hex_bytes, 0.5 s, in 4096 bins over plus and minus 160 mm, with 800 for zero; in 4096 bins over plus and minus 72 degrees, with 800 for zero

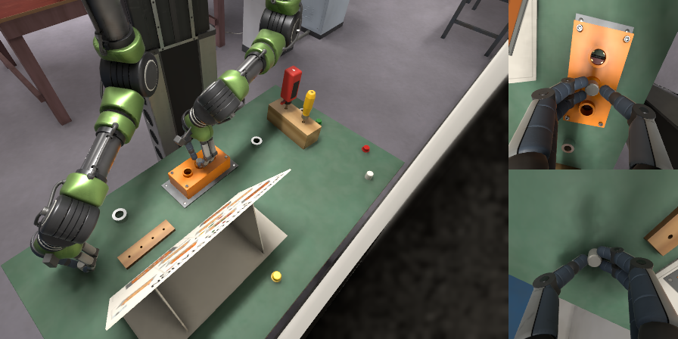R -379 728 253, 0 100 -1, 100 1 2, 13, tips 0 -16 146, 12 14 146, -12 15 146. L -123 671 547, -5 99 -14, -81 4 59, 17, tips 0 18 146, 12 -16 147, -12 -17 146. Base. Camera 1604, 5 79 61, 100 -6 0

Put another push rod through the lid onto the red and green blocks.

8017F97AF800800800FFF80080E8078008008008008008008057FB806800800800CFA8008108018007E58018007F2800800800800
